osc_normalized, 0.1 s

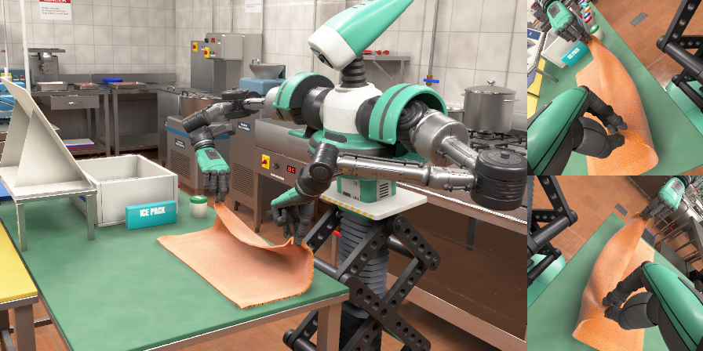R 345 -188 113, 0 0 -100, -2 100 0, 0, tips 15 37 125, 25 49 125, 7 51 125, -10 43 56, -22 42 51. L 343 172 113, -1 0 -100, -1 100 0, 1, tips 12 -34 125, 24 -49 125, 6 -52 126, -10 -43 56, -22 -42 51. Base. Camera 1044 1118 548, -53 -82 -24, -84 54 3

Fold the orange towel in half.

[0.045, -0.001, -0.012, 0.000, 0.000, 0.000, 1.00, 0.000, 0.000, 0.000, 0.000, 0.000, 0.000, 0.000, 0.000, 0.000, 0.000, 0.000, 0.000, 0.000, 0.000, 0.000, 0.044, 0.005, -0.012, 0.000, 0.000, 0.000, 1.00, 0.000, 0.000, 0.000, 0.000, 0.000, 0.000, 0.000, 0.000, 0.000, 0.000, 0.000, 0.000, 0.000, 0.000, 0.000, 0.000, 0.000, 0.000]
